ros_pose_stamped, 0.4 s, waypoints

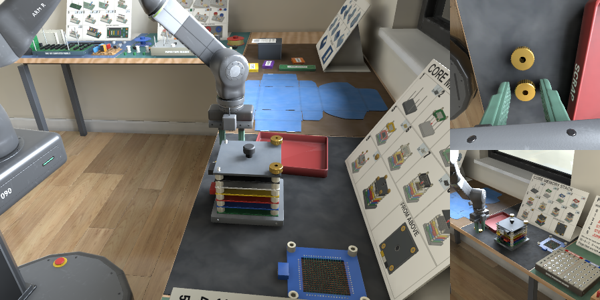R 561 286 758, 0 0 -100, 99 14 0, 35. Base. Camera 789 -516 1241, -26 83 -50, 96 27 -4
pose: {position: {x: 0.5608, y: 0.2856, z: 0.7585}, orientation: {x: 0.655, y: 0.755, z: -0.001, w: 0.002}}
gripper: {position: 0.0353}
base: {forward: 0.0000, left: 0.0000, turn_left: 0.000}

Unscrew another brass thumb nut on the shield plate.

pose: {position: {x: 0.5918, y: 0.2555, z: 0.8644}, orientation: {x: 0.813, y: 0.582, z: 0.000, w: 0.000}}
